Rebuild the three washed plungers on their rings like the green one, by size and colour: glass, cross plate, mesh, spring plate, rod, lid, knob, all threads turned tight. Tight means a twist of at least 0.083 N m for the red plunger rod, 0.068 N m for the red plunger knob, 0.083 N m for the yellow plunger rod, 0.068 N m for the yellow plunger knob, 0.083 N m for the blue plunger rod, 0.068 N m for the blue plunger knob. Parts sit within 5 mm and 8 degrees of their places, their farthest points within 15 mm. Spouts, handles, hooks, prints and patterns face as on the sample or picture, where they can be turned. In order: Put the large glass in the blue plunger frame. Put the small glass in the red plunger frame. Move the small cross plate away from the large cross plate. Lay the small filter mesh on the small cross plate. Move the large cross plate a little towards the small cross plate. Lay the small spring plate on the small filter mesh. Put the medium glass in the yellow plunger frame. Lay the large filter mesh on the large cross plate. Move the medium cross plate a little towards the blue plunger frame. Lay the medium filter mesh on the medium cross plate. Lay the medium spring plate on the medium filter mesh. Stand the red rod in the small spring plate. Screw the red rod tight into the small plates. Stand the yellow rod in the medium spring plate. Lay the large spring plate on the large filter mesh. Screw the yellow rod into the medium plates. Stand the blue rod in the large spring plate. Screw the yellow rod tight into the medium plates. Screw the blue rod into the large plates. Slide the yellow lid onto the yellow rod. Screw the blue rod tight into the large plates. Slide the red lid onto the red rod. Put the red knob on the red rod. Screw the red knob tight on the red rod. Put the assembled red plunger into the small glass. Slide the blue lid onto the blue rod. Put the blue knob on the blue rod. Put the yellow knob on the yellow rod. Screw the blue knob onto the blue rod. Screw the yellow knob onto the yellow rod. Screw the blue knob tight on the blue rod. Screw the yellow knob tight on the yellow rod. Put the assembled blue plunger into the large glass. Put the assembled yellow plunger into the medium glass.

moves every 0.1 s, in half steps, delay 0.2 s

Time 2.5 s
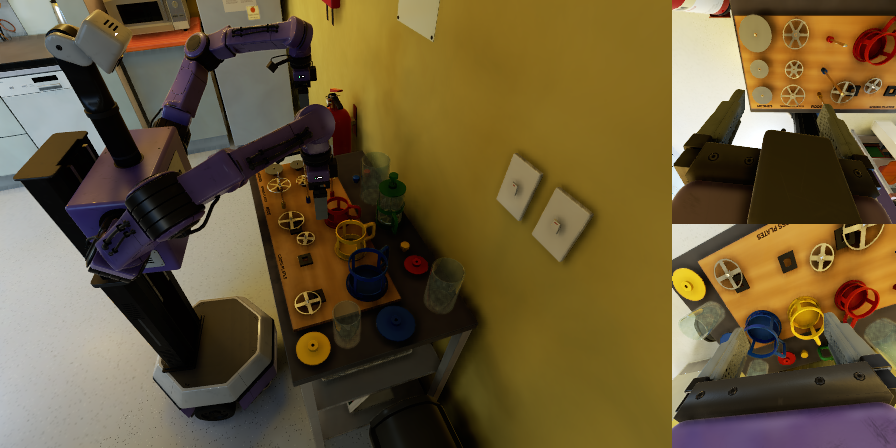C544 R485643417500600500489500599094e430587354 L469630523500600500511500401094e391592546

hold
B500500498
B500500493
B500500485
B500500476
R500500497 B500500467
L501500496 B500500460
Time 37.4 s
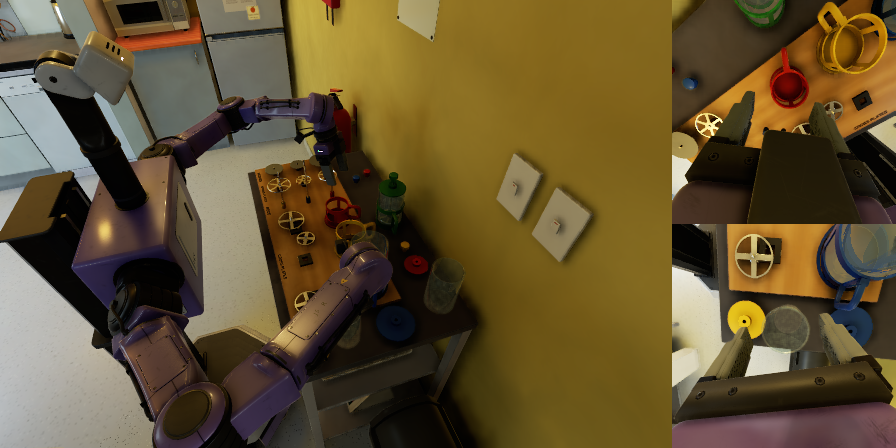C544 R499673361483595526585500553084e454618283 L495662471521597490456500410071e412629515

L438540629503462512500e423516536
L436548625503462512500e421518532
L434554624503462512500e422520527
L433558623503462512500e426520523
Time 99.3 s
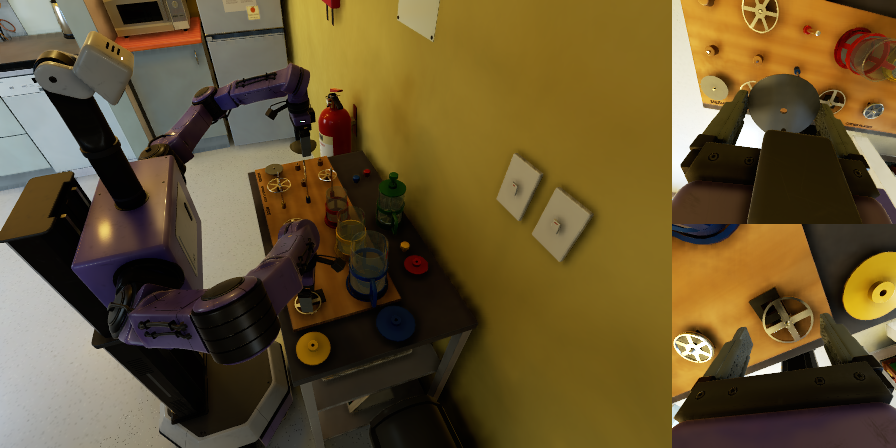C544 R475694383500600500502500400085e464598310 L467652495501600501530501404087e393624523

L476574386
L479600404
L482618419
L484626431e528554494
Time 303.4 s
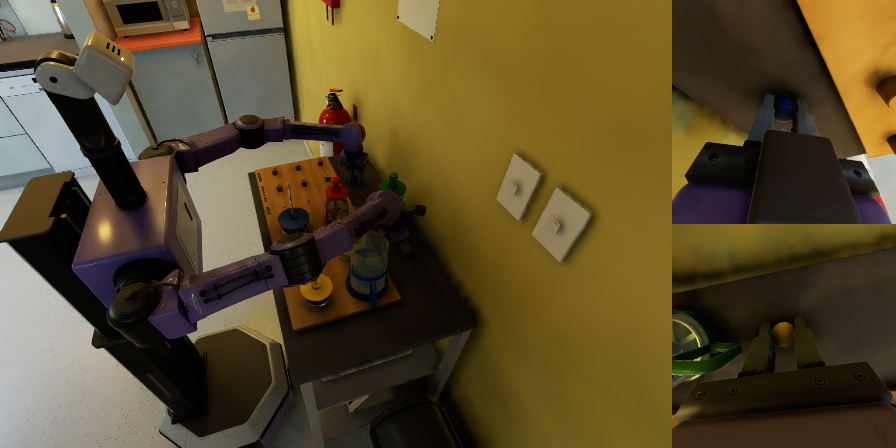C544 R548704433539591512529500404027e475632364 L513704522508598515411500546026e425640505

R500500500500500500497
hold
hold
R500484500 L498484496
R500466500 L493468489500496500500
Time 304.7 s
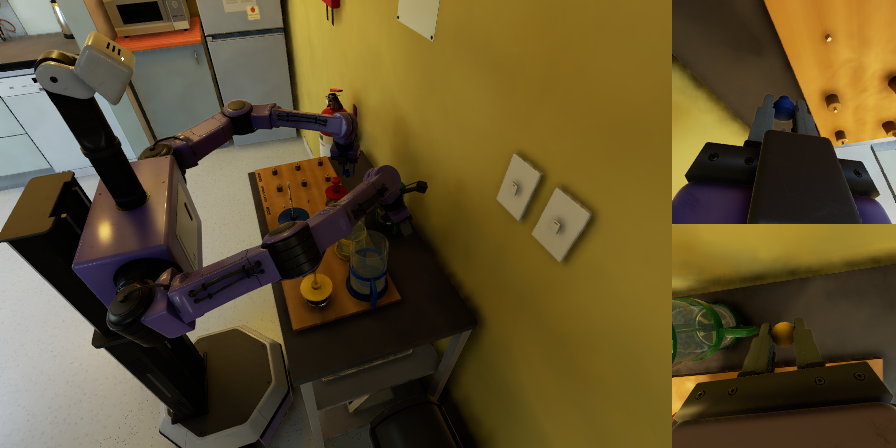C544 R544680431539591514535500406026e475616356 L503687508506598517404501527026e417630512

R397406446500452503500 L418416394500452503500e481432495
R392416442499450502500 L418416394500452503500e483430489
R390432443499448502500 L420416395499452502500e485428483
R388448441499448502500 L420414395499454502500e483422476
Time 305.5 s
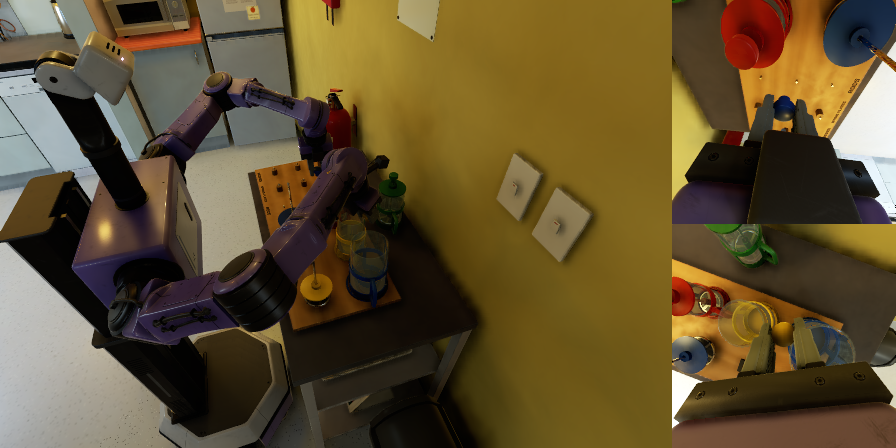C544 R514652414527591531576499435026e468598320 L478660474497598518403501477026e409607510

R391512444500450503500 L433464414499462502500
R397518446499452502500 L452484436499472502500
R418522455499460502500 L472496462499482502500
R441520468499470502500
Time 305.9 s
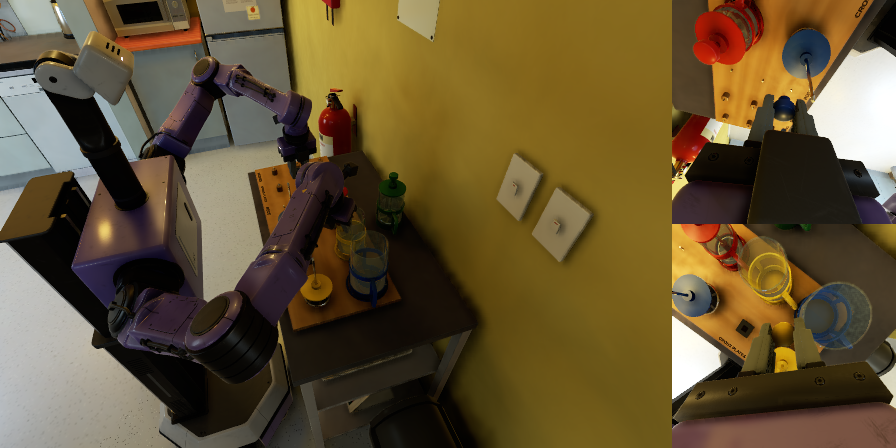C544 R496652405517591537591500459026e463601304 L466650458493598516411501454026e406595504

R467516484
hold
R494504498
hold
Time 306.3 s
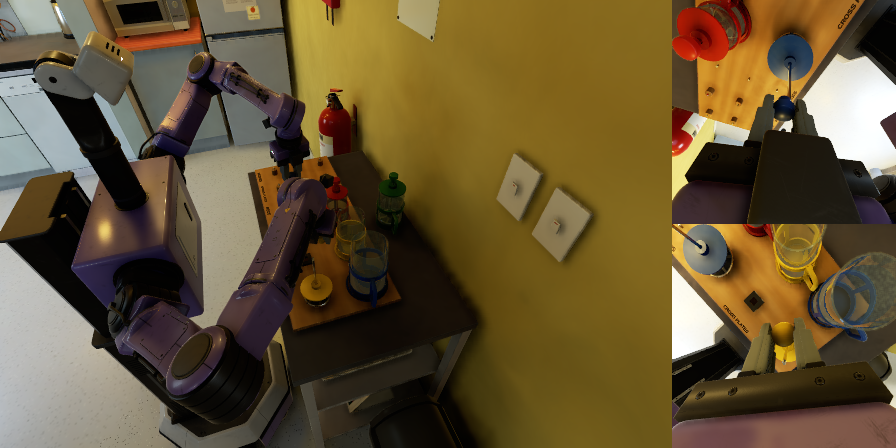C544 R485655398510591540597499477026e459605295 L463649453491598515415501447026e406592502

hold
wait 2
R496502492 L492504504
R492502481 L485506506
R484506462 L480508509
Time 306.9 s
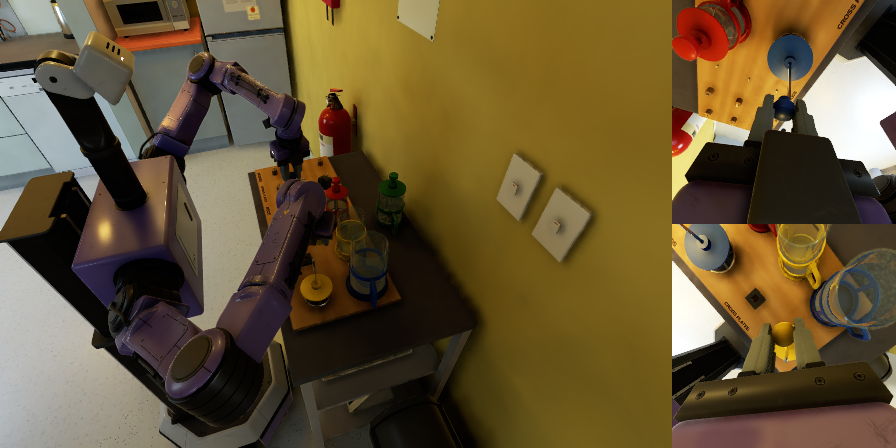C544 R484655398509591540597500478026e459605295 L463649453491598515415500447026e406592502

R477506448 L478508508
R477506448 L485510506
R480506458 L490514503e498512512
R489510476 L496514502
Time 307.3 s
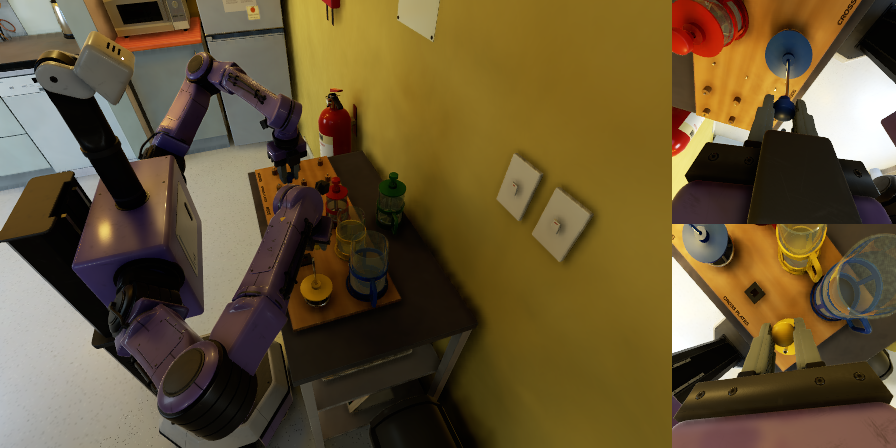C544 R483656394509591540597500477026e456607291 L460651454491598515415500447026e404593504

R496514489 L499514502
R500514497
R500512500
R500508500 L500504500
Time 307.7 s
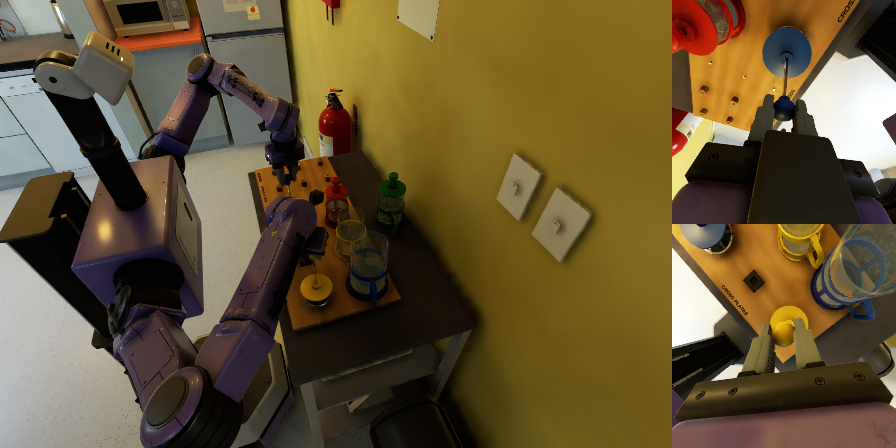C544 R480658388509591540597500477026e453611286 L459653455491598515415500447026e404594505

hold
hold
R500504500500500500509 L502504501500500500510
L502504501499500502509
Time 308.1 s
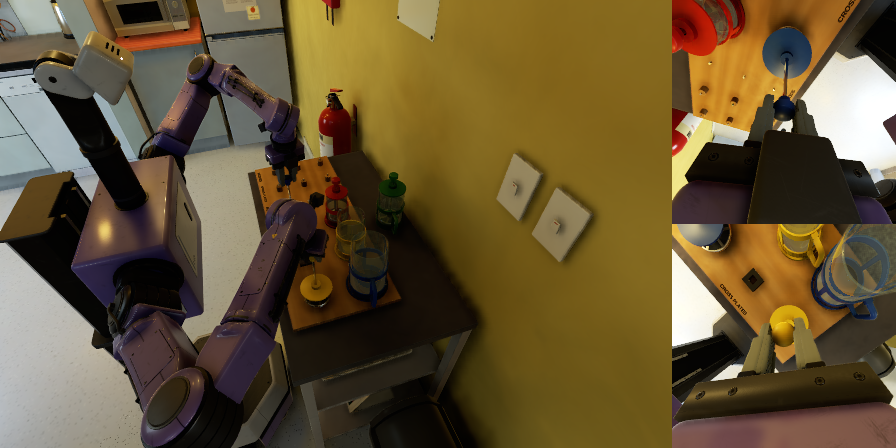C544 R480659388509591540597500478026e453611285 L459653455491598515415501447026e404595505

hold
hold
hold
hold
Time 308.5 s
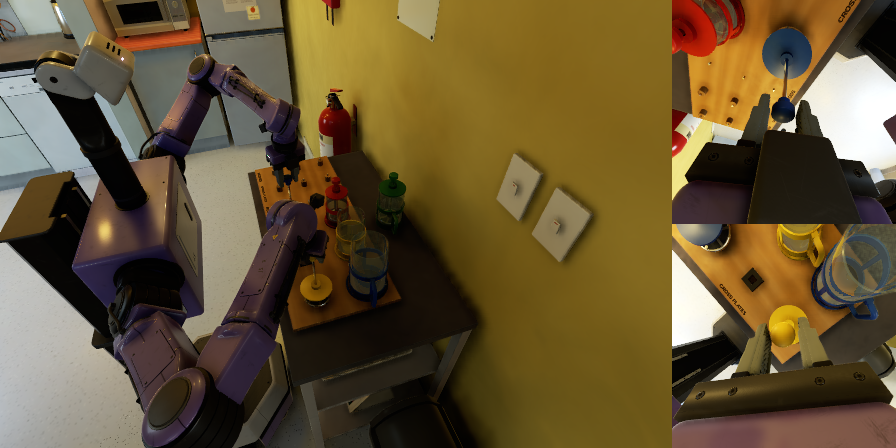C544 R480660388509591540597500478035e453611285 L459653455491598515415500447035e404595505

hold
hold
hold
hold
R500500500496500502500 L500498500497500498500
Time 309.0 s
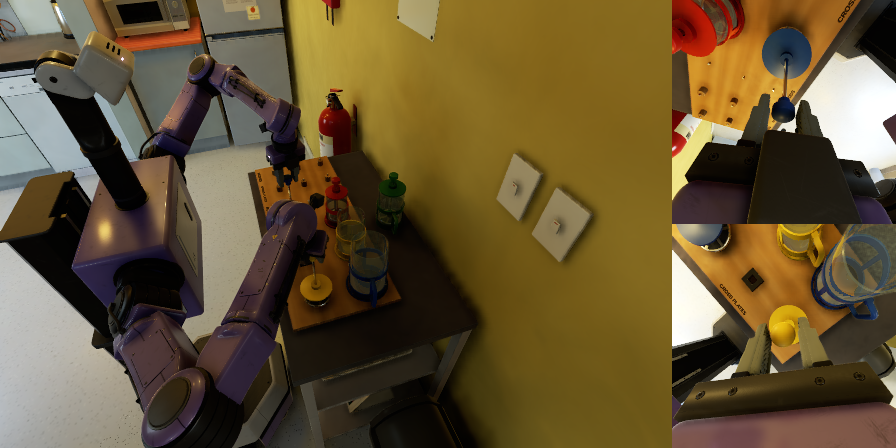C544 R480659388509591540597500478035e453611285 L459653455491598515415500447035e404595505

R500500500490500503500 L501498498492500494500
R500500500481500505500 L501498498485500490500
R499500502472500506500 L501500498478500485500
R497500500463500508500 L500500497477500487500
R498498499458500510500 L500500500482496488500
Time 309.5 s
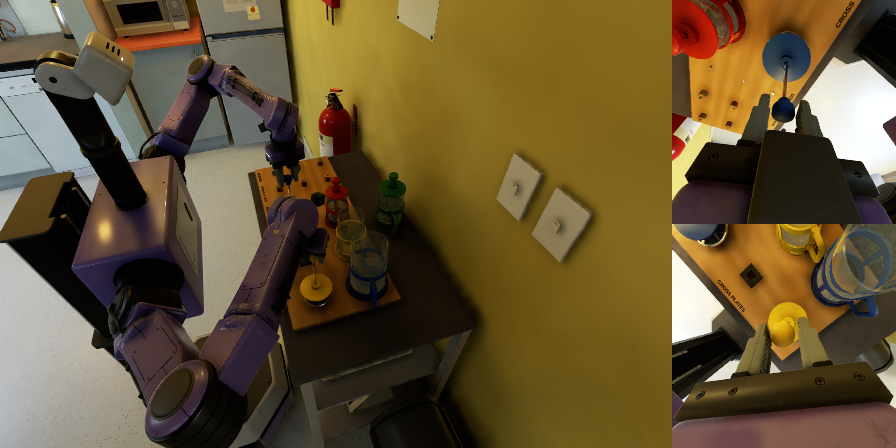C544 R480659388508594534597500477035e454610287 L459653454494599510415500447035e403596507

R500498497458500510500 L500498500489476494500
R500498497461500510500 L501498498495450496500e488494503
R500498497468500508500 L501498498498416499500
R500498497478500505500 L500500497500392500500
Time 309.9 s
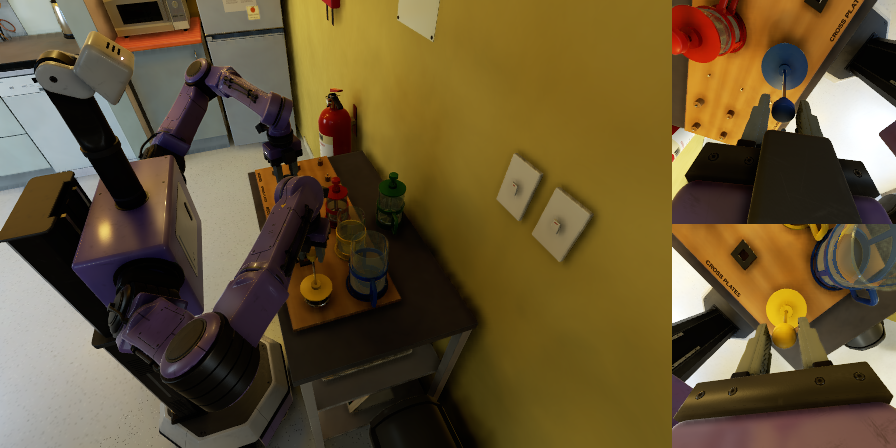C544 R480659388503599513597500478035e458601298 L459653455500600500419500442035e399600512

R498498499488500503500 L498500499500376500500e481460479
L498500499500370500500
L500500500500368500500e480460474
L500500500500368500500
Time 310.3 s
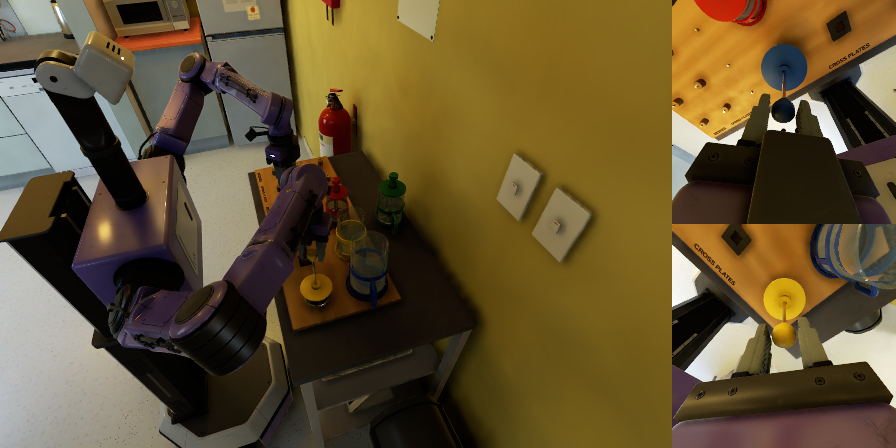C544 R480659388500600500597500478035e460596306 L459653454500600500463500407035e396595509

L500498500500368500500e478456467
L500498500500368500500
R500500500 L500498500500368500500e477452458
L500500500501370498500e477454458
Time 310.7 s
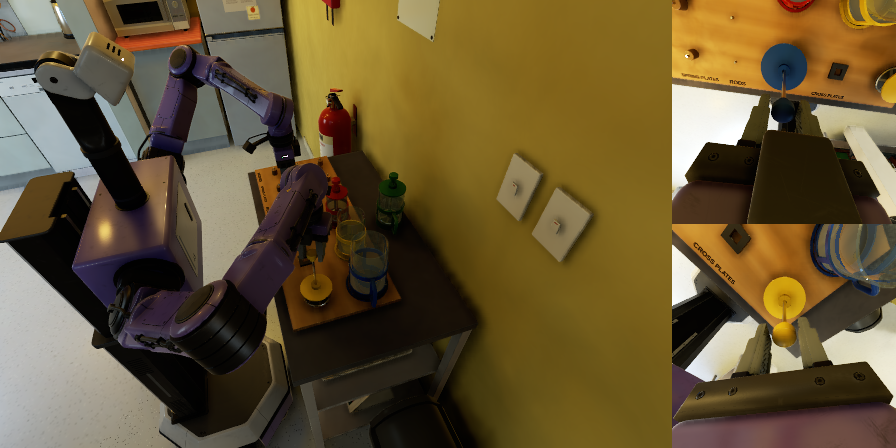C544 R480659387500600500597500477035e460596306 L459653454500600500534500406035e393588505

L500500500501384498500e486472473
L499500502501404498500
L499500502500438500500
hold
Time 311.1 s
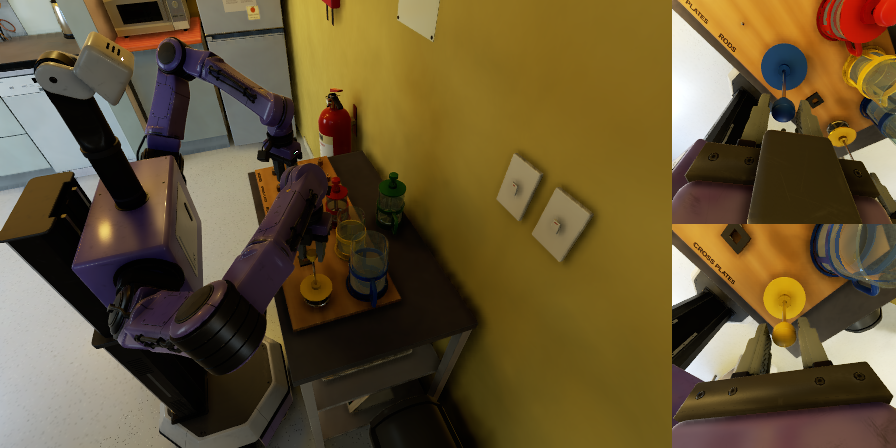C544 R480659387500600500597500478035e460595306 L459653454500600501586500450035e390581498

L500500500500488500500
hold
hold
hold
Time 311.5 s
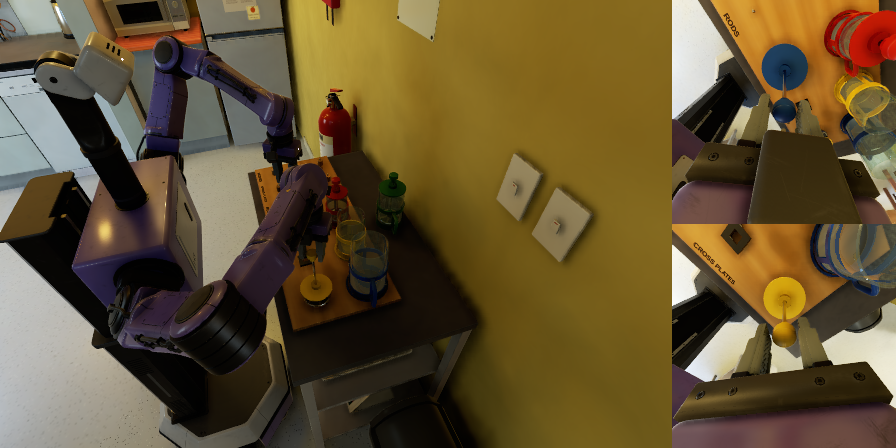C544 R480659387500600500597500478035e460596306 L459653454500600500595500469035e389579496

L500498500
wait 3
R500500500500500500489 L500498500500500500489
Le502506507
hold
R500500500500500500496 L500500500500500500496
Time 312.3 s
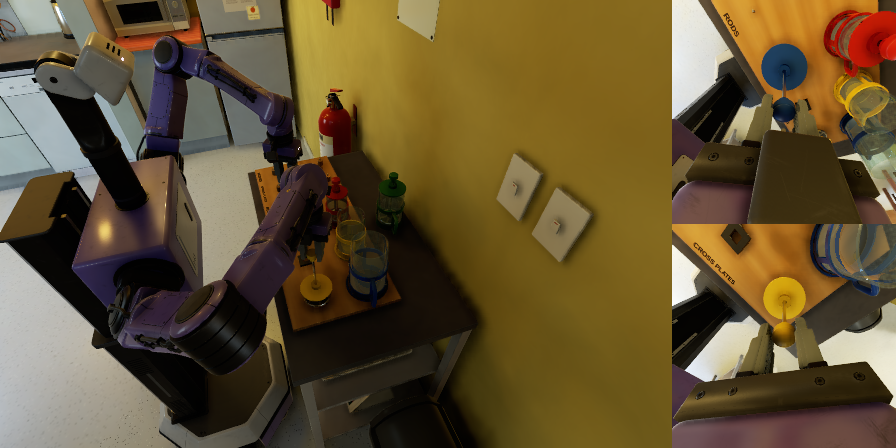C544 R480659387500600500597500478027e460596306 L459653454500600501595500469027e389579496

hold
hold
R500500500500514500500 L500500500500514500500
R500500500500540500500 L500500500500540500500
R500500500500576500500 L500500500500572500500
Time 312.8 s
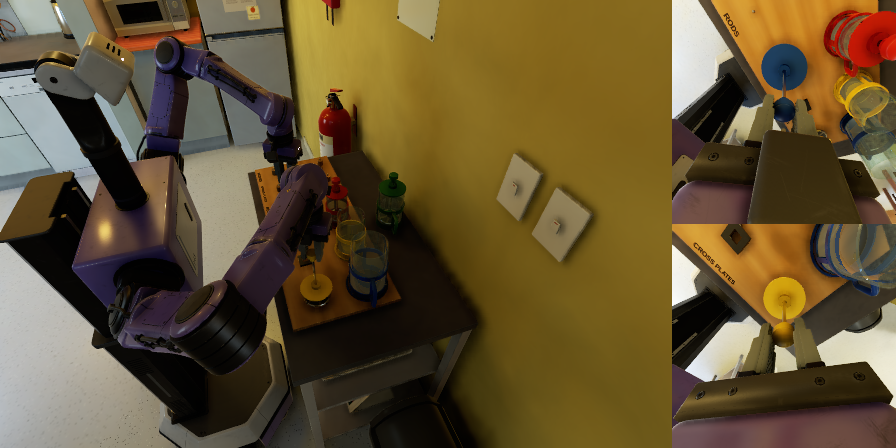C544 R480659387500600500597500478026e460596306 L459653454500600501595500469026e389580497

R500500500500610500500 L500500500500604500500e519540541
R500500500500632500500 L500500500500624500500
R500500500500642500500 L500500500499636502500e527554547
R500500500500646500500 L500500500499640502500
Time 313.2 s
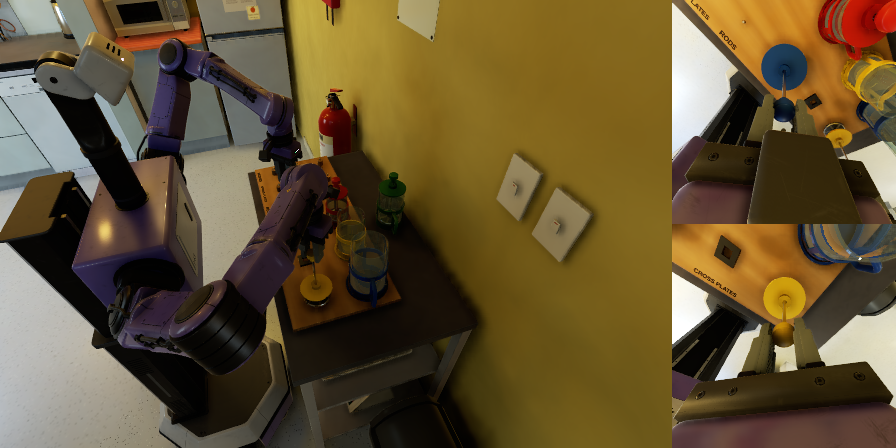C544 R480659387500600500585500448026e460595306 L459653454500600501581500441026e391583500

R498500499500648500500 L500500500499642502500e524554537
R498500499500650500500 L500500500500642500500
R498500499500650500500 L500500500500642500500e523552529
R500500500499650502500 L500500500500640500500
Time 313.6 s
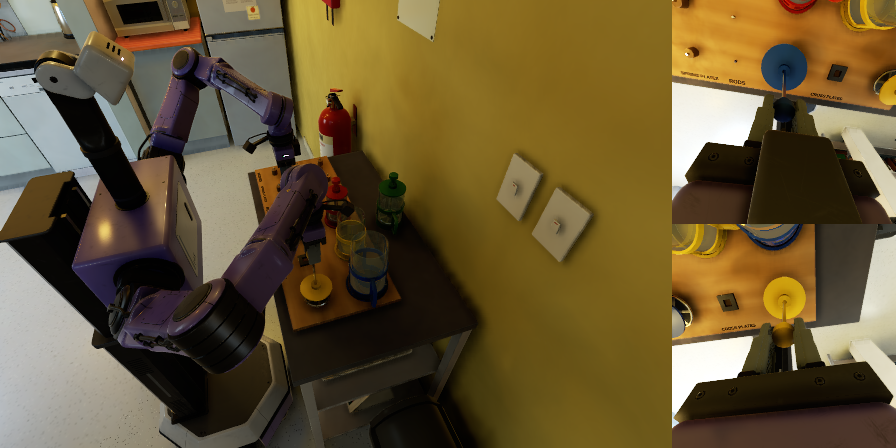C544 R480659387500600500523500403026e459595306 L459653454500600500518500402026e394591507

R500500500499648502500 L500500500500640500500e524550524
R500500500499648502500 L500500500500640500500
R500500500500648500500 L500500500500642500500
R500500500500648500500 L500500500500642500500e522544515
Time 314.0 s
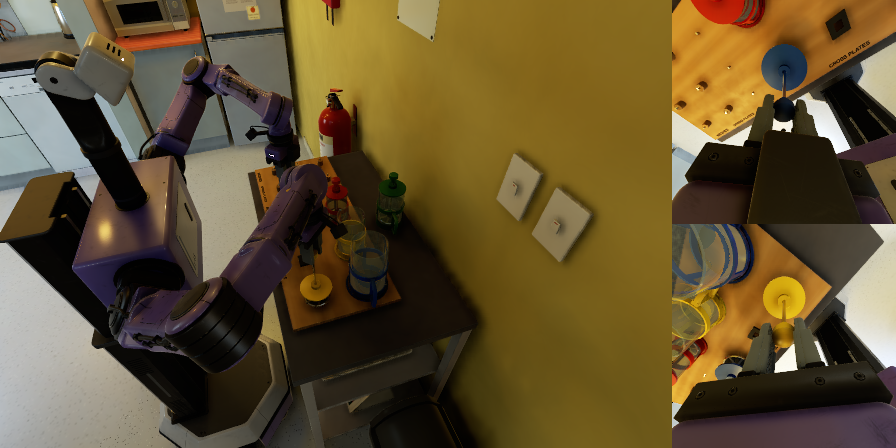C544 R480659387500600500444500417026e459594307 L459653454500600500444500417026e398599511

R500500500500648500500 L498500499500642500500
R500500500500640500500 L500500500500642500500
R500500500500622500500 L500500500500642500500e521544509
R500500500500590500500e492490504 L500500500500642500500
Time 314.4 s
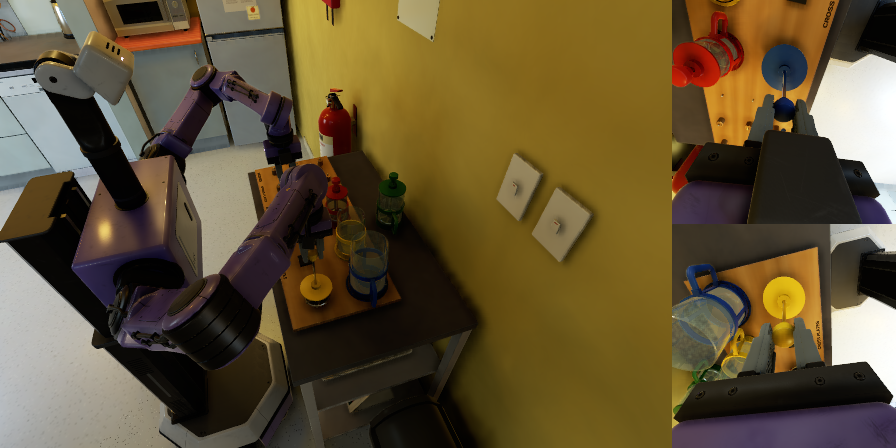C544 R480659387500600500401500483026e458593307 L459653454500600500402500480026e401606514

R500500500500554500500 L498500499500640500500
R500500500500524500510 L500500500500640500500
R500500500500508500509 L500500500500640500500e520544503
R500500500500486500500 L500500500500642500500
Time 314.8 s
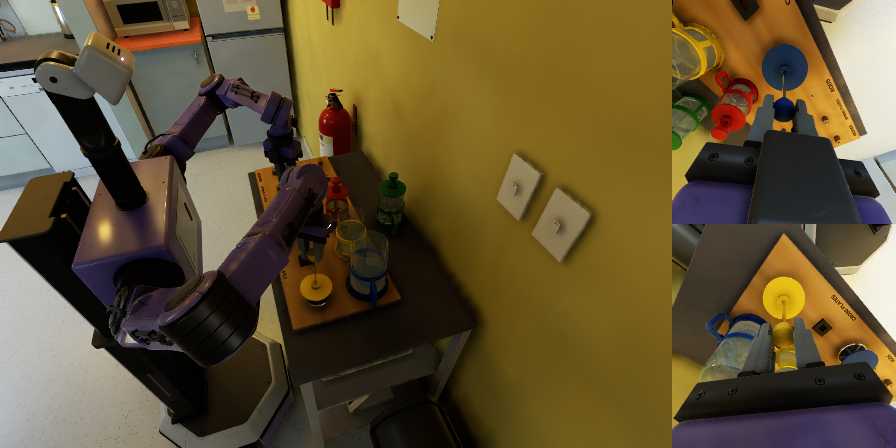C544 R480659387500600500408500539026e457592308 L459653454500600500417500555026e404613516

R498500499500460500500 L500500500500642500500
R499500502500424500500 L500500500500642500500e521544499
R497500500500392500500 L498500499500642500500
R500500500500370500500 L498500499501642498500e524552496
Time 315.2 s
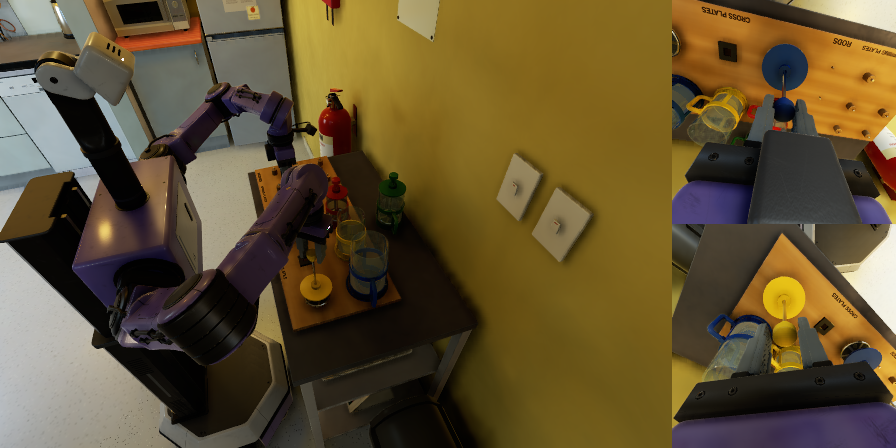C544 R480659387500600500407500536035e457592308 L459653454500600500479500598026e407620516

R500500500500360500500 L500500500500640500500
R500500500500356500500 L500500500500640500500e514530496
R500500500500354500500 L501500498500640500500
R500500500500352500500 L500500500500642500500
